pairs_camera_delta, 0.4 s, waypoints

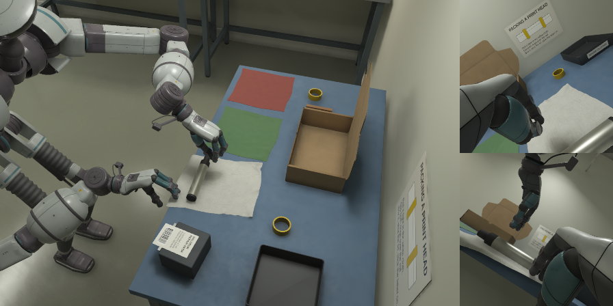R -197 138 1345, 78 50 37, 60 -47 -65, 76, tips 13 -27 146, 30 69 155, 5 70 155. L -56 10 1333, 22 72 65, -91 -9 41, 0, tips 20 -51 152, 30 -64 155, 6 -63 154. Base. Camera 1939, 0 -68 -74

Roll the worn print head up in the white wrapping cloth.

R: position x=+0 y=+1 z=+1 rotation rx=+0.0 ry=+0.0 rz=+0.1 grip=-2 thumb thumb_x=+0 thumb_y=+0 thumb_z=+0 index index_x=+1 index_y=-2 index_z=-1 middle middle_x=+0 middle_y=-1 middle_z=+0 | L: position x=-42 y=-11 z=+31 rotation rx=-5.7 ry=+11.4 rz=-8.7 thumb thumb_x=+1 thumb_y=-1 thumb_z=+0 index index_x=+0 index_y=+2 index_z=+0 middle middle_x=+0 middle_y=+0 middle_z=+0 | base forward=+0 left=+0 turn_left=+0.0
